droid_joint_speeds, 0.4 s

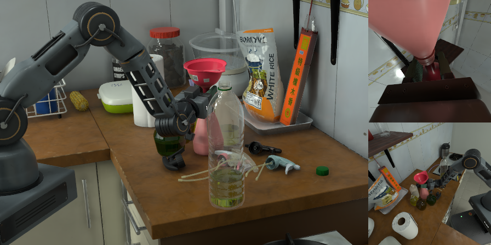R joints 39 46 108 -34 -80 15, 576 -288 186, 98 -8 20, 9 100 1, 36. Torso joints 538. Camera -881 -996 674, 83 45 -34, 46 -89 -4

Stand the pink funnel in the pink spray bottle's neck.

[0.00, 0.03, -0.01, 0.00, -0.02, -0.01, 0.44, 0.000]
